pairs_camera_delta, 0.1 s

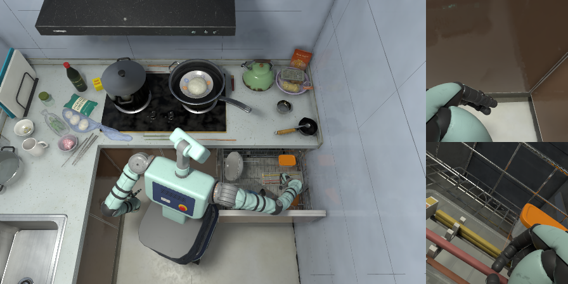R 459 262 1959, -24 42 88, 4 -90 44, 0, tips 14 30 90, 15 47 92, 5 37 56. L -544 351 1997, 23 -43 87, 83 -39 -41, 81, tips 13 10 103, 18 -89 104, 3 -89 105. Base. Camera 2390, 0 -42 -91

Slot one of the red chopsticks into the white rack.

R: position x=+0 y=+0 z=+0 grip=+2 thumb thumb_x=+1 thumb_y=-3 thumb_z=+0 index index_x=+0 index_y=+3 index_z=+0 middle middle_x=+0 middle_y=+0 middle_z=+0 | L: position x=+0 y=+0 z=+0 | base forward=+0 left=+0 turn_left=+0.0
